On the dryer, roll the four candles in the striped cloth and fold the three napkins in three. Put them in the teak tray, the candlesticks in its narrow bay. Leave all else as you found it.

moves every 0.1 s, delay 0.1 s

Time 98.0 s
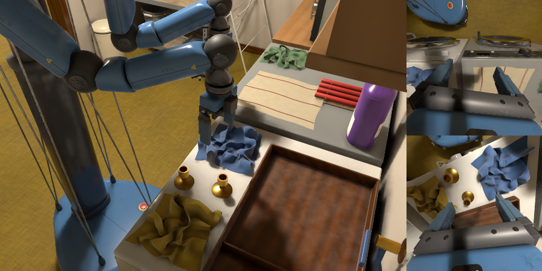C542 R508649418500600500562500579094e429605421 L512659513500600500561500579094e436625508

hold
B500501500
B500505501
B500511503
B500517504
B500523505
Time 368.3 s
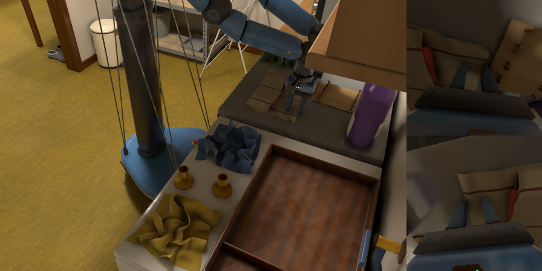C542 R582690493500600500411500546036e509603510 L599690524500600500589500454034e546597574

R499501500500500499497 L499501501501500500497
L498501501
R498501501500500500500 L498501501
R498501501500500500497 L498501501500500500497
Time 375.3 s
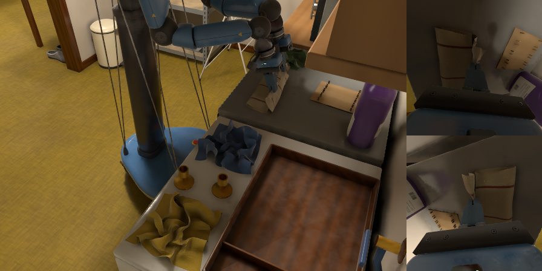C542 R562675504532593483418537543002e464627523 L575673536532593483582464457002e507627608

R489508505495500490500 L488509506495500491500
R491509505495499490500 L489511506495500490500
R493510504495499490500 L491512505495500490500
R495509503496500491500 L493511503495500491500
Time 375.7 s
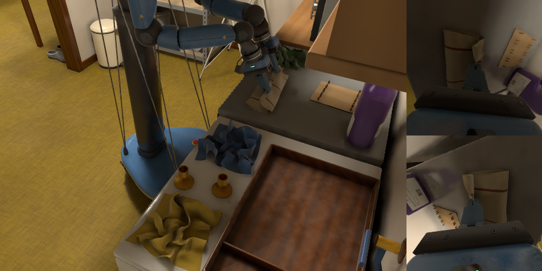C542 R557678506545586476424551539002e451629525 L570677538545586476576449460002e499629618

R497507502497500493500 L496508502497500493500
R498504501497500495500 L498505501498500495500
hold
R500501500 L500501500
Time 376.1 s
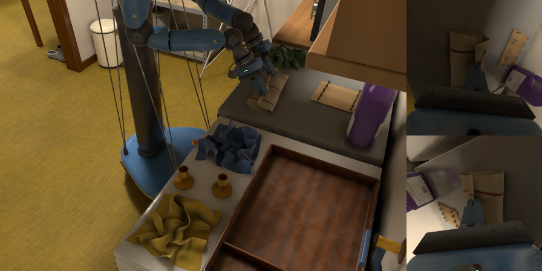C542 R556681507555579472430561536002e444629525 L568681540554579472570439463002e495629624

hold
hold
hold
R500499500501500502540 L500500500501500503540
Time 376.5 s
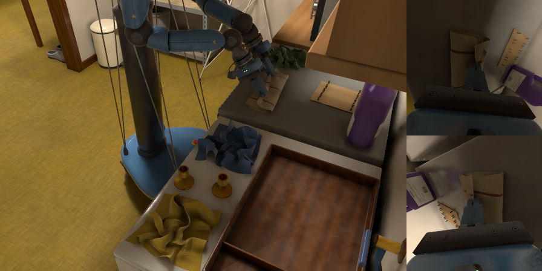C542 R556682507555579472430562536002e444629525 L568681539555579472570439463002e495629624

R499498500503500505540 L500499500503500505540
R499498500505500509540 L500497500504500508540
R499498500506500511540 L500497500505500511540
R500497500506500513540 L501498500507500513540
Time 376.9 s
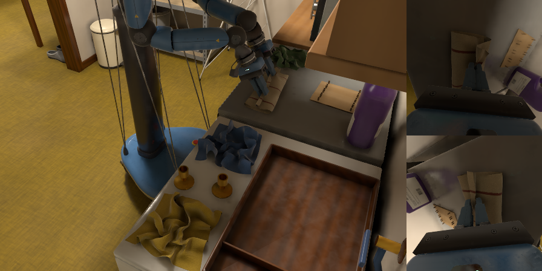C542 R555681507547585476425553539019e447629525 L568680540547585476575447461012e496629622

R500498500507500514534 L500499500507500513540
R500499501507500513500 L500499500507500513527
R500499500507500513500 L500500500507500514500
R500500500507500514500 L500500500507500514500
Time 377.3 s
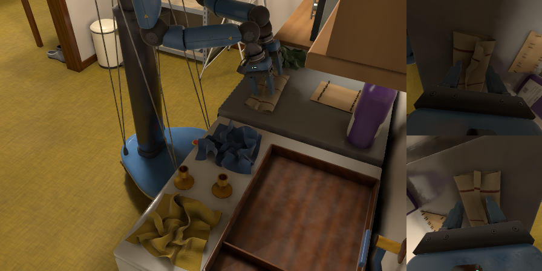C542 R555680507529594485416533543060e457628524 L568680539529595485584468456060e502628613

R500500500507501514500 L501500500507500513500
R501500500506500513500 L501500500507500513500
R501499500506500513500 L501500499507500513500
R501499499506500512500 L501500499506500512500
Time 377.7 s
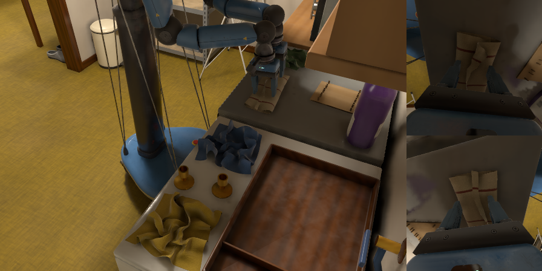C542 R556680507509599495412511546060e470626522 L568680539509600495588490454060e511626604

R501500499506500510500 L500500500505500510500
R500500500504500508500 L500500500504500507500
R500499500502500505500 L500500500503500505500
R500499500501500502500
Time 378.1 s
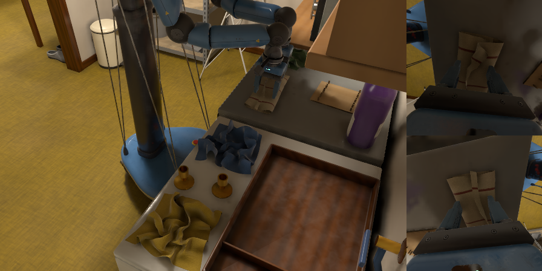C542 R556680507495600503411495546060e480623520 L569680539495600503588505453060e518623598

hold
R499500500 L500499500
hold
R500500500
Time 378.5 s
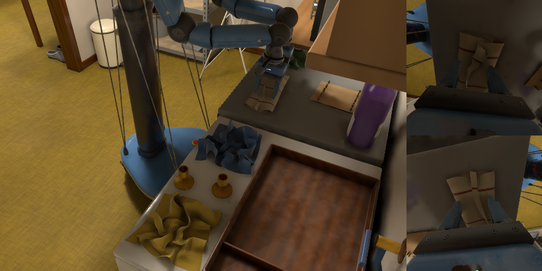C542 R556680507494600503411493546060e481622519 L569680539494600503588507454060e519622597

hold
R500500500
R498501499500500501500 L502501503501500501500
R496501498501500502500 L504501506501500502500
R495502497502500503500 L505502508501500503500
R493503497502500504500 L505503510502500504500
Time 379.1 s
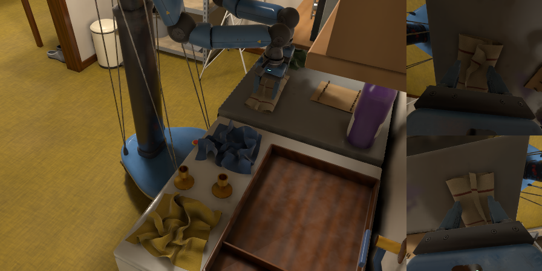C542 R555681506493600504412492546060e481622519 L570681540493600504588508454060e520622597

R491502499502500503500 L501502508502500504500
R490501501501500502500 L497501506
R488501504 L492501507
R486500506 L487501508
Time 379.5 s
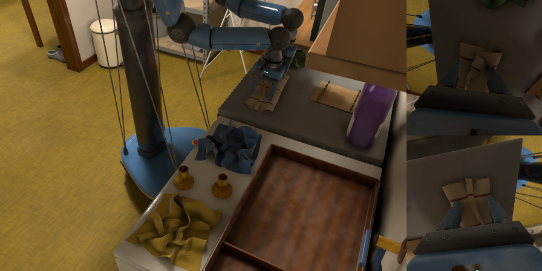C542 R552682506488599506412487546060e480622518 L570682544488599506588514454060e521622597

R486500506 L486500508
R487500506 L487499508
R489500506 L487500507
R490500506 L487500506
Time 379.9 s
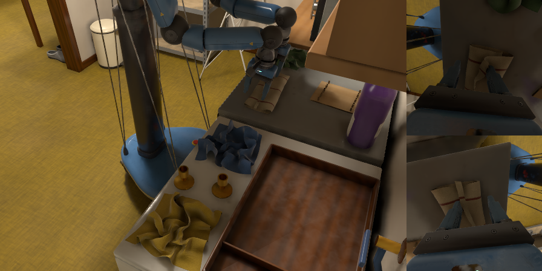C542 R546682508488599506412487546060e474624520 L565682547488599506588513454060e516624601

R490500506 L488500505
R489500506 L488500506
R489499506 L488500506
R489499505 L488499507
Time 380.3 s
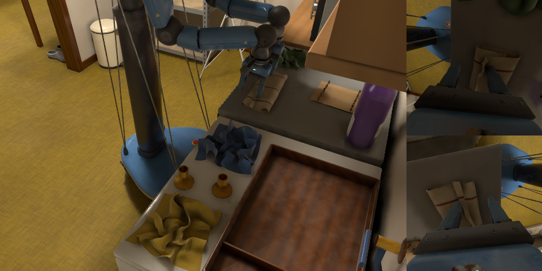C542 R542682511488599506412487546060e470626521 L560682550488599506588514454060e512626605

R490498504500500499500 L491498506500500499500
R491497503499500498500 L493497505499500498500
R494497502499500498500 L495497503
R495498501499500499500 L497498503499500499500
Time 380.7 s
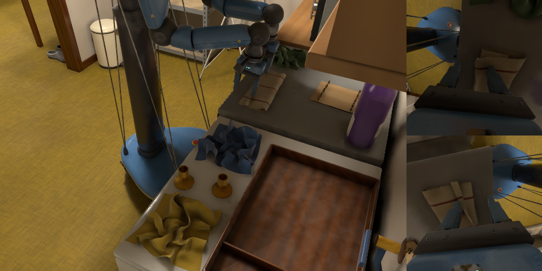C542 R537681513490599505412488546060e464627523 L555681552490599506588512454060e508627608

L499498501
L500499500
hold
hold
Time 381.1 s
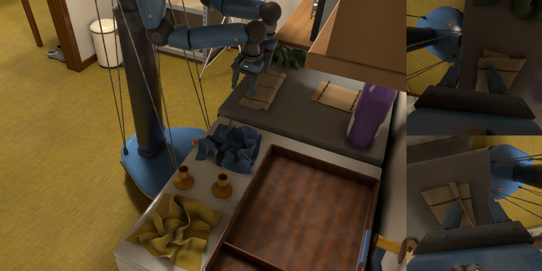C542 R536681513491599505412490546060e463627523 L555680553491599505588511454060e507627610

hold
R499496499500500499534 L501496501500500499534
R498492498499500498500 L503492503
R497491496499500498500 L506491504499500498500
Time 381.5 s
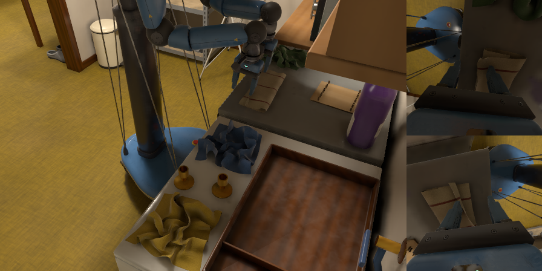C542 R536680513491600505412490546060e462627523 L555680553491599505588510454060e507627610

R497492494499500497500 L510492504498500497500
R502495491498500497500 L514496504499500497500
R507499488498500497500 L517499504499500497500
R511501485499500497500 L520501502498500497500
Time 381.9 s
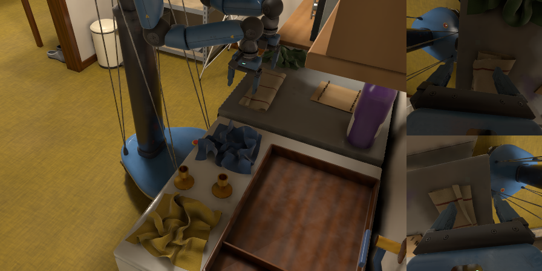C542 R535677510495600502411495546093e460628523 L559677555495600503588506454094e507627610

R514502484499500498500 L521502501498500497500
R515503485498500498500 L519503499499500497500
R513504488498500498500 L515504498
R510507492 L511507498500500499500
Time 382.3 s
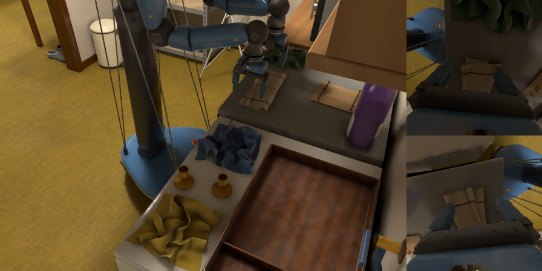C542 R541678504499600500411499546094e464627521 L568678555499600500589501454094e510627609

R506510495 L508509498
R504509497 L505509499
R503506498 L503507499
hold
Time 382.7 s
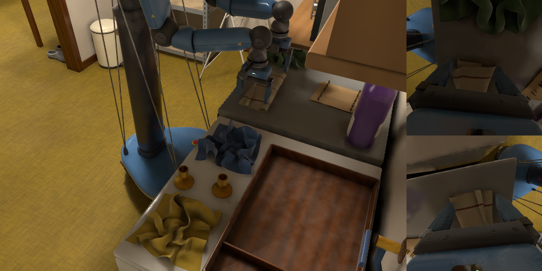C542 R544682501500600500411500546094e467626521 L572681554500600501588501453094e512626607

hold
hold
hold
R500497502500500498500 L498498498499500498500
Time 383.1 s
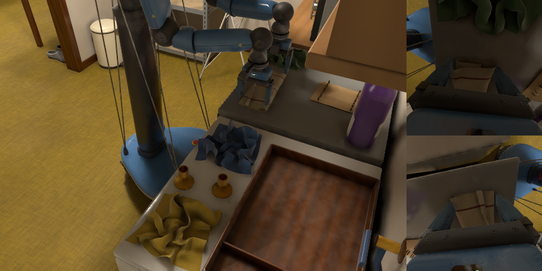C542 R545682501500600500411500546094e467626520 L572682554500600501589501453094e512626607

R501494504499500496500 L497496495498500496500
R502492506497500494500 L495493493497500495500
R503490508496500493500 L494492490496500493500
R503493510496500493500 L493494488496500492500
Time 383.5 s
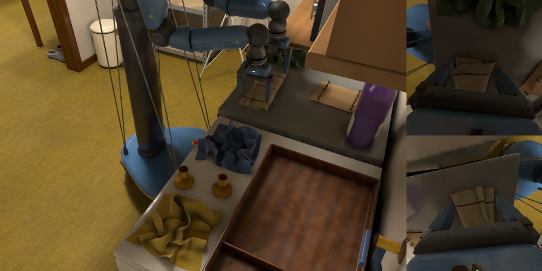C542 R545680503507600497412507546094e464627521 L571680552506600497588493454094e510627609

R504496512496500493500 L491497487496500493500
R505499516497500493500 L490499485496500494500
R506500518497500494500 L489500484497500494500
R506502518497500494500 L490500484497500494500
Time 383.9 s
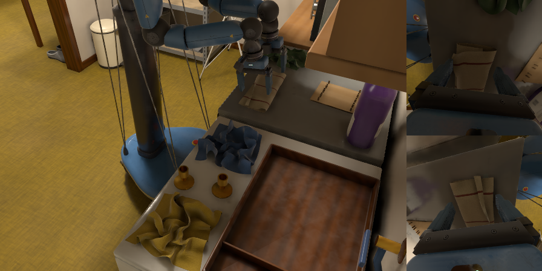C542 R547678509517598491413519546094e459628524 L566679546517598491587481454094e505628611

R505502516497500494500 L492500487497500495500
R503503510498500496500 L495502493498500496500
R501506504499500497500 L498504497499500497500
R500510501 L499509499499500499500
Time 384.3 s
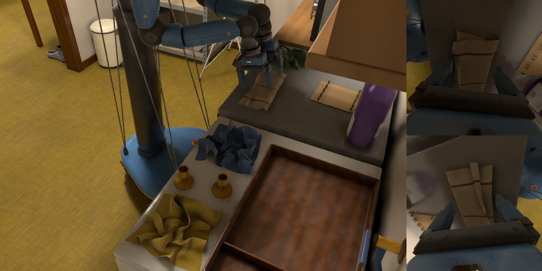C542 R549679514524596487415527545094e456628525 L563680541524596488585473455094e503628612

R500512500 L500512499
R500510500 L500511500
R500507500 L500507500
R500504500
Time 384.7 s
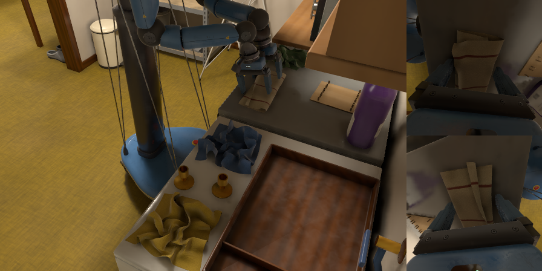C542 R549684514525596487415528545094e455628525 L563684541524596488585473456094e503628613

hold
L500500500
hold
hold
R502500499 L501499500
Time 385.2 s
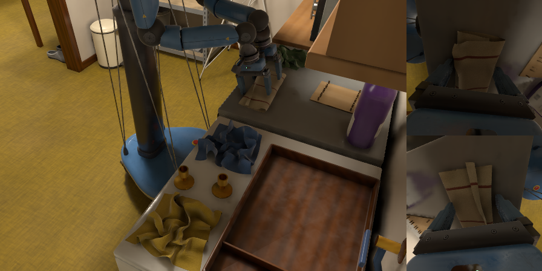C542 R549685514525596487415528545094e455628525 L563685541524596487585473456094e503628613

R503500498 L502499499
R505499497500500501500 L504500498
R507499497 L505500498
R507500497 L504500498501500501500
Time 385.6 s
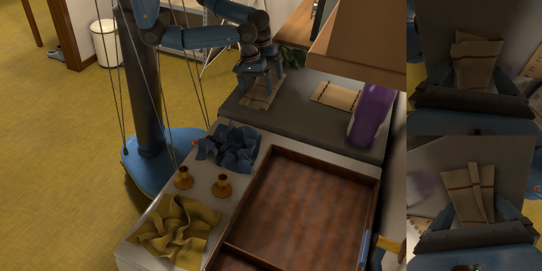C542 R551685513524596487415527545094e456628525 L564685540524596487585473456094e503628612

R506501497501500501500 L503500498
R505500497 L503500498
R503500498501500501500 L502500499501500502500
R501501499502500504500 L501501499502500504500
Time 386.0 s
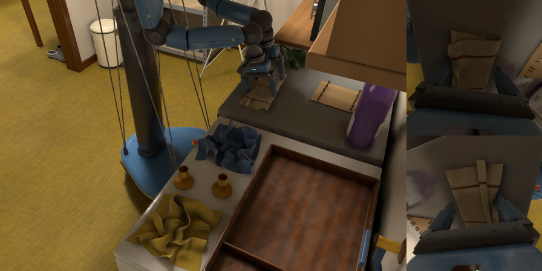C542 R554685512523597488415526545094e460628524 L566685539523597488586474455094e505628610

R501501500503500506500 L501502499503500506500
R502502500503500507500 L501502500504500507500
R501503499504500508500 L501502500504500508500
R501503499504500508500 L501503500504500507500
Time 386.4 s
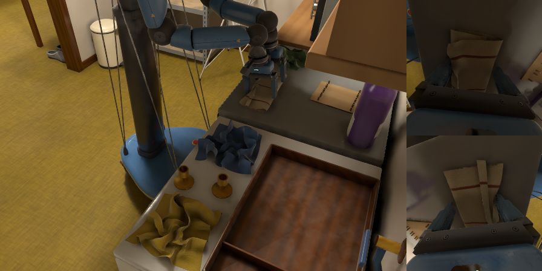C542 R554686512516598492413518546094e465627524 L567686539515599493587483454094e508627606

R500503500504500507500 L501503500503500507500
R499503501503500506500 L500503500503500507500
R500502500503500505500 L499503500503500506500
R500502500502500504500 L500502500502500504500
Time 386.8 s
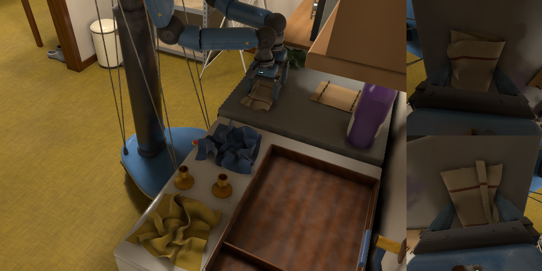C542 R554687512505600498412505546094e472625522 L567687539504600498589495454094e513625602

R500501500501500503500 L500501500501500502500
hold
hold
hold
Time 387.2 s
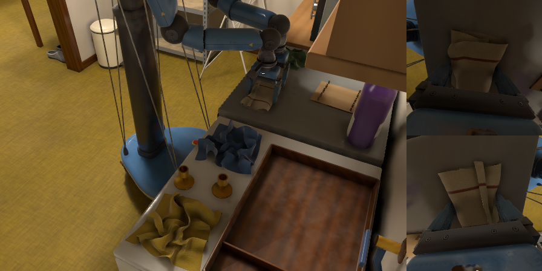C542 R554688512500600500411500546094e475624522 L567688539500600500589500454094e515624600

R500499500500500500497 L500500500500500500497
R500499500 L500499500
R500498500 L500498500
R500497500500500500496 L500497500500500500496
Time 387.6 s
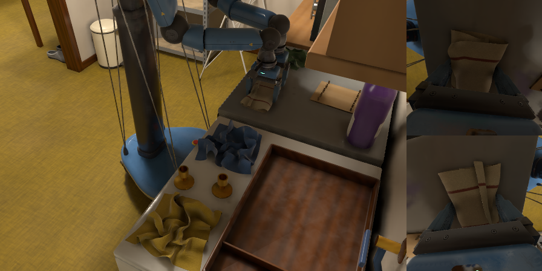C542 R554688512500600500411500546094e475624522 L567688539500600500589500454094e515624600

R500497500 L500497500
R500497500500500500497 L500497500500500500497
R500497500 L500497500
R500497500500500500497 L500497500500500500497
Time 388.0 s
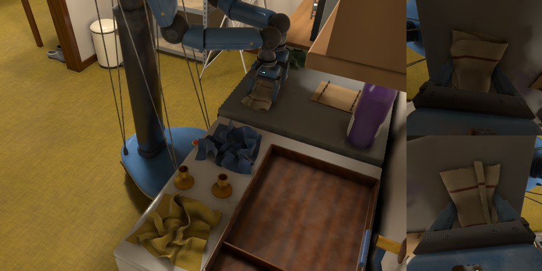C542 R554686512500600500411500546087e475624522 L567686539500600500589500454087e515624600

R500497501 L500497500
R500497501500500500497 L499498500500500500497
L499498500
R499499500500500500497 L500498501500500500497
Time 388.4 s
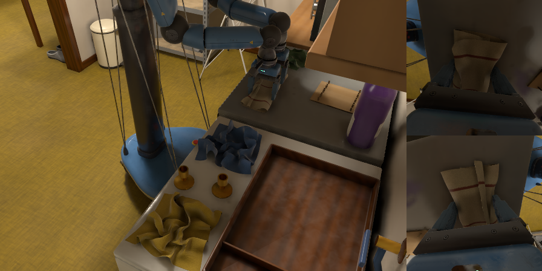C542 R554685512500600500411500546081e475624522 L567685539500600500589500454081e515624600

R499498500
R500499500500500500497 L500499500500500500497
R500499500
R500499500500500500497 L500499500500500500497
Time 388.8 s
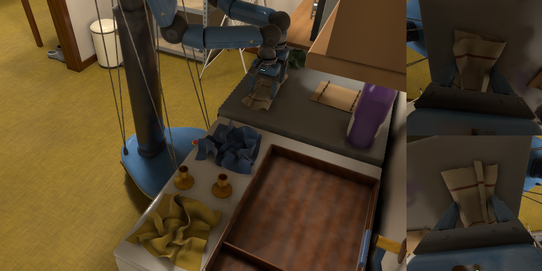C542 R554685512500600500411500546075e475624522 L567685539500600500589500454075e515624600

R500499500 L500498500
R500499500500500500497 L500499500500500500497
hold
R500500500500500500497 L500500500500500500497
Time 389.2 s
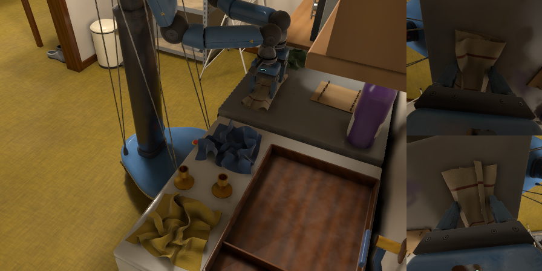C542 R554684512500600500411500546069e475624522 L567684539500600500589500454069e515624600

hold
R500500499500500499497 L499500500500500500497
hold
R500501500500500500500
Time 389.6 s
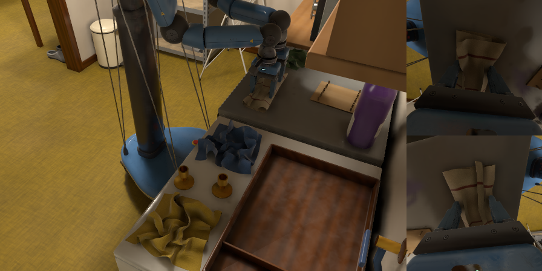C542 R554684512500600500411500546064e475624522 L567684539500600500589500454064e515624600

hold
hold
R500501500500500502500 L500500500501501502500
R501501500501500503500 L500500500502501504503
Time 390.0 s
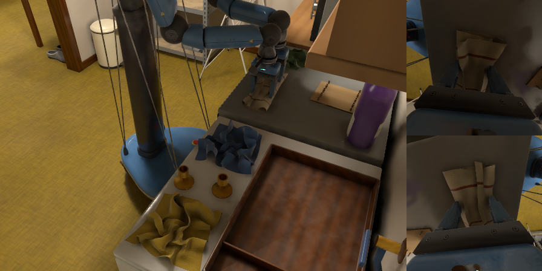C542 R554684512500600500411500546064e475624522 L567684539500600500589499454064e515624600

R501500500503500505503 L501500500503500506500
R501499499504500507500 L501499500504499507500
R501498499504500508500 L501498500504500508500
R500496500504500508500 L500497500504500508497
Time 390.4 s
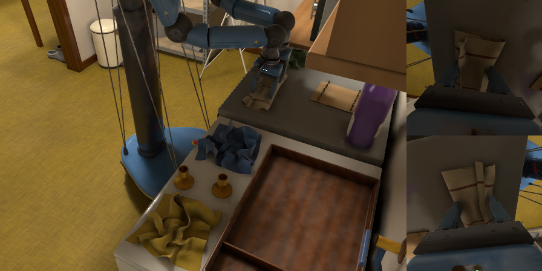C542 R554684512493600504411492546064e479623521 L567684539493600504588508454067e518622597

R499496500503500507500 L500496500504500507500
R499494500502500505500 L500494500503500505500
R499493500 L500492501501500502490
R499492500500500499500 L499492502500500499500
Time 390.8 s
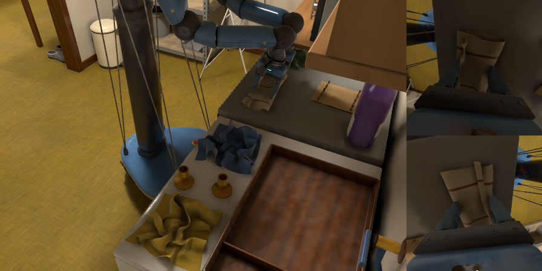C542 R554682512483598509413481545067e485620519 L567682539482598509587520455064e523620592

R498491500 L499491502499500498510
R497491499499500499500 L499491502
R498493499499500499500 L500493501
R499496500 L500496500500500499500
